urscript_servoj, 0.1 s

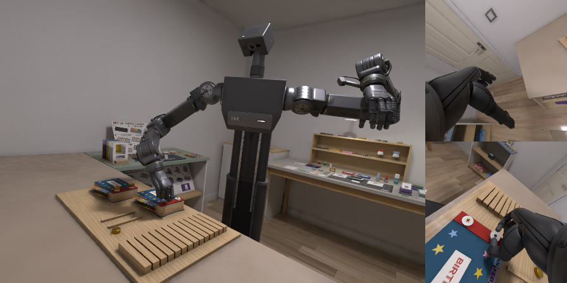R joints 6 53 -29 103 77 -60 -44, 382 -242 67, -15 -2 -99, 42 91 -8, 8, tips 14 25 90, 15 54 91, 5 38 54, -9 36 48, -18 35 44. L joints -48 82 72 133 80 -80 36, 396 361 419, 0 0 -100, -100 0 0, 81, tips 13 10 103, 18 -89 104, 3 -90 105, -11 -90 102, -24 -88 86. Torso joints 845. Base. Camera 1102 124 400, -96 -27 -12, -28 95 10
servoj([0.0987, 0.9219, -0.5041, 1.7947, 1.3371, -1.0528, -0.7738]) # right
rq_move(230) # right
set_thumb([0.014, 0.025, 0.090]) # right
set_index([0.015, 0.054, 0.091]) # right
set_middle([0.005, 0.038, 0.054]) # right
set_ring([-0.009, 0.036, 0.048]) # right
set_little([-0.018, 0.035, 0.044]) # right
servoj([-0.8458, 1.4382, 1.2513, 2.3159, 1.3988, -1.4018, 0.6291]) # left
rq_move(0) # left
set_thumb([0.013, 0.010, 0.103]) # left
set_index([0.018, -0.089, 0.104]) # left
set_middle([0.003, -0.090, 0.105]) # left
set_ring([-0.011, -0.090, 0.102]) # left
set_little([-0.024, -0.088, 0.086]) # left
set_torso([0.845])
set_base([0.000, 0.000, 0.0000])

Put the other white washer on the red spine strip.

servoj([0.0960, 0.9144, -0.5087, 1.7807, 1.3339, -1.0450, -0.7865]) # right
rq_move(255) # right
set_thumb([0.015, 0.029, 0.089]) # right
set_index([0.015, 0.050, 0.090]) # right
set_little([-0.018, 0.034, 0.045]) # right
set_base([0.000, 0.000, 0.0001])
